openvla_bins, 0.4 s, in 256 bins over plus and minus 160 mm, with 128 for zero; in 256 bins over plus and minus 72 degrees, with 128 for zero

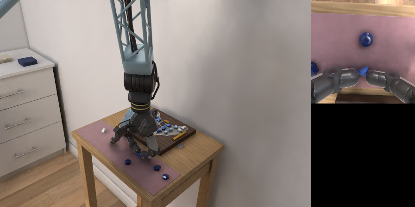R -51 170 849, -3 88 48, -70 -36 62, 9, tips 0 -18 158, 30 116 165, 0 14 160, -30 116 164. Camera 1449, 3 -88 -48

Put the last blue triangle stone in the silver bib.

132 98 135 128 120 123 12 128 128 128 128 128 128 128 128 128 128 128 128
